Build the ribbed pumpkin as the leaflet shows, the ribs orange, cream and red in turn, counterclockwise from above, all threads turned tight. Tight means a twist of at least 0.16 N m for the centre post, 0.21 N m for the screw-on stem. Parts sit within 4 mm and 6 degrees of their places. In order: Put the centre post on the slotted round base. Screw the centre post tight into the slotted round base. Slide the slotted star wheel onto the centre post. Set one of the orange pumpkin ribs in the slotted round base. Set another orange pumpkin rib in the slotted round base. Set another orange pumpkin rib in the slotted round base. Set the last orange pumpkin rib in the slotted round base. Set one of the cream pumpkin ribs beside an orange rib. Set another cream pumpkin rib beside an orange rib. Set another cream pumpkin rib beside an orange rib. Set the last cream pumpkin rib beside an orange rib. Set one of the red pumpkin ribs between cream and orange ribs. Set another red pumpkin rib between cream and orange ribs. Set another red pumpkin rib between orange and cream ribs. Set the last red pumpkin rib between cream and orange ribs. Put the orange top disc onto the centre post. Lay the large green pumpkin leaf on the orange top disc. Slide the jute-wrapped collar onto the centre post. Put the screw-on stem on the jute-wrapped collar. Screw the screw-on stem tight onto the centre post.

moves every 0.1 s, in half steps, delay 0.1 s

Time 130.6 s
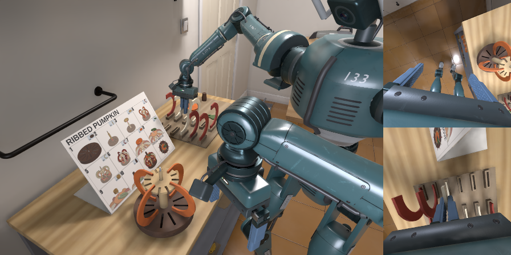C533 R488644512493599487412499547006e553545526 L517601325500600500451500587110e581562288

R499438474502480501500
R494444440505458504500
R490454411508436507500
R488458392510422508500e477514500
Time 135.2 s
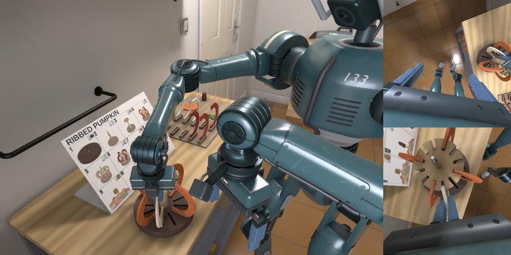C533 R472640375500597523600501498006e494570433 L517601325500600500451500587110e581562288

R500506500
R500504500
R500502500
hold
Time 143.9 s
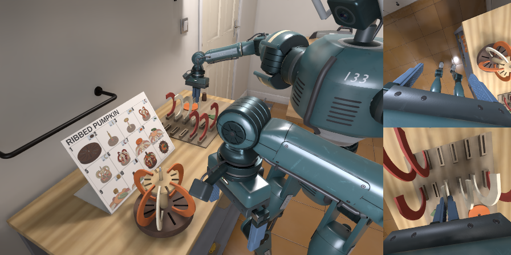C533 R503643537493599487412500548006e578571528 L517601325500600500451500587110e581561288

R482446455502482501500e493490502
R469458421504468501500e480488503
R459470396506458502500e458492504
R457474384506454500500e447492504
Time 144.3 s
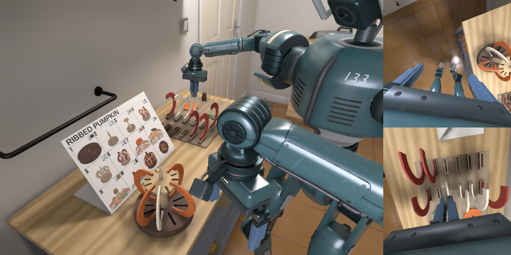C533 R498633525494599488405498532006e574568529 L518601325500600500451500587110e581561288

R455472384504452501500e435492502
R457472384504452501500e424492498
R454470386504452501500e415496493
R456472386504452501500
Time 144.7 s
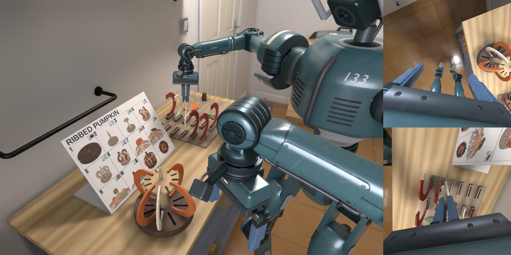C533 R488627500497600491400497496006e558567529 L518601325500600500451500587110e581561288

R456472386502452501500
R457474384503454499500
R455472384502454501500
R454472386502452501500
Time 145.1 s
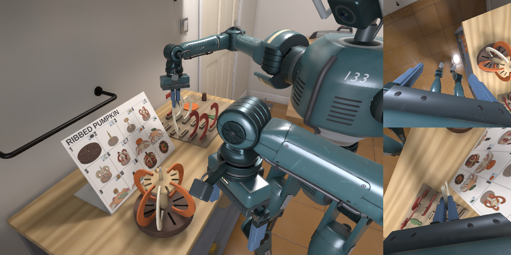C533 R478620475500600493408498462006e536564522 L518601325500600500451500587110e581561288

R456472386502452501500
R456472386503454499500
R454470386501454498500
R454472386501452498500
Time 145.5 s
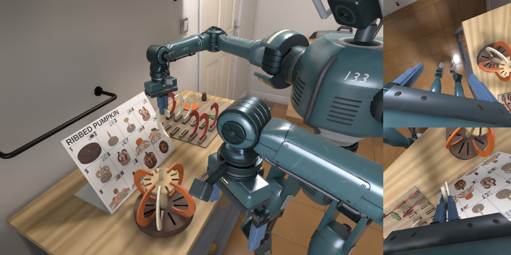C533 R469614450503600496427499432006e514561506 L517601325500600500451500587110e581561288

R455472384500452500500e421482401
R455472384500454500500e430480394
R454470386500454500500e439480386
R456472386499452497500e451480382
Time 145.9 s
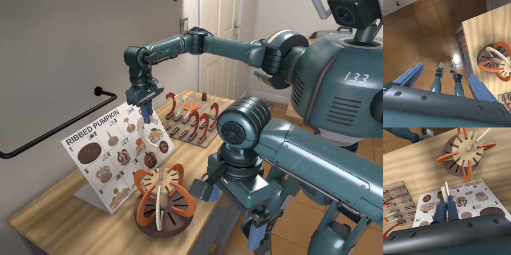C533 R458608425506600498456501410006e498557483 L517601325500600500451500587110e581561288

R456476386499452497500
R455482388498454499500
R462512405498462499500
R476558438500474500500
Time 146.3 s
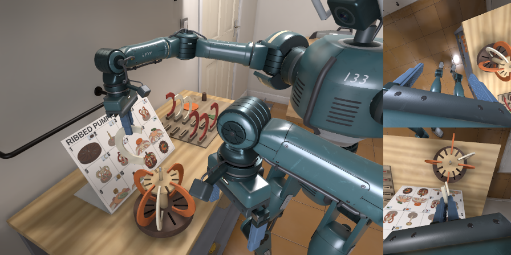C533 R449603401509600500489501401006e491555456 L517601325500600500451500587110e581562288

R488594468500486500500
R498612489499496497500
R507608498498500493500
R518594498498500487500
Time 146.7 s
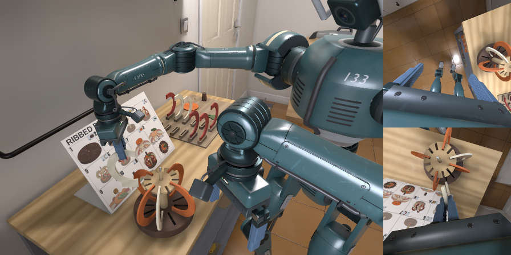C533 R447623394511599501498501400006e491566450 L517601325500600500451500587110e581562288

R520574497499500485500
R518556498500500487500
R511534498501502492500
R504514499
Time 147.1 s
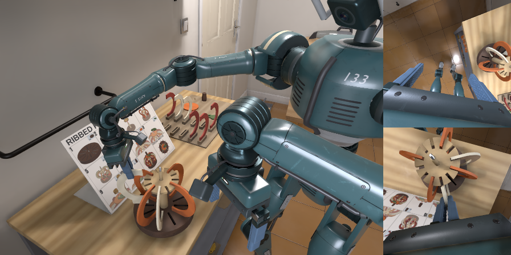C533 R451638394521598500499501400006e492573446 L517601325500600500451500587110e581562288

hold
hold
R500500500
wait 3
R505502504
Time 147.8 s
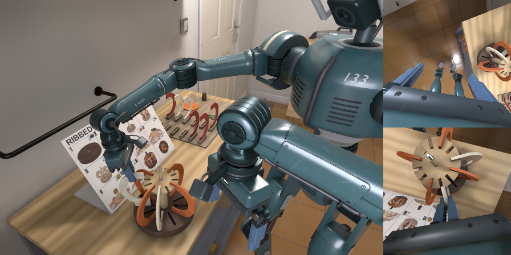C533 R451639394521598500498501400006e492573446 L517601325500600500451500587110e581562288

R511504506
R510506508
R510506508
hold
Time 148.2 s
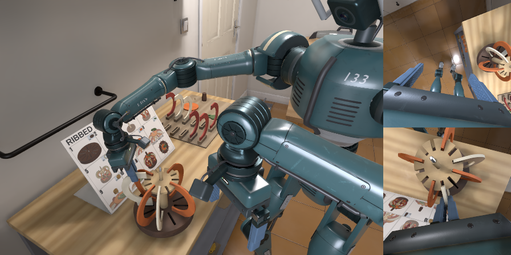C533 R453640395521598501498501400006e492573449 L517601325500600500451500587110e581562288

R501504503
R500506500
R500506500
hold
hold
